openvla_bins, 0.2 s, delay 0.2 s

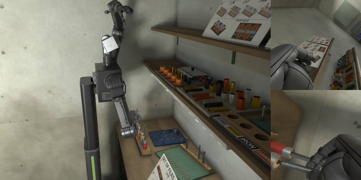R 20 236 1924, 59 32 74, -71 -23 67, 3, tips 12 29 104, 20 44 105, 5 46 105, -9 36 47, -18 35 43. L -56 -455 1448, 41 89 -18, -33 33 88, 81, tips 13 10 103, 18 -89 104, 3 -90 105, -11 -90 102, -24 -88 86. Base. Camera 1816, -2 -95 -32

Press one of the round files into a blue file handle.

128 132 129 128 128 128 0 128 128 128 128 128 128 128 128 128 128 128 128 128 128 128 128 128 128 128 128 128 255 128 128 128 128 128 128 128 128 128 128 128 128 128 128 128 128 128 128
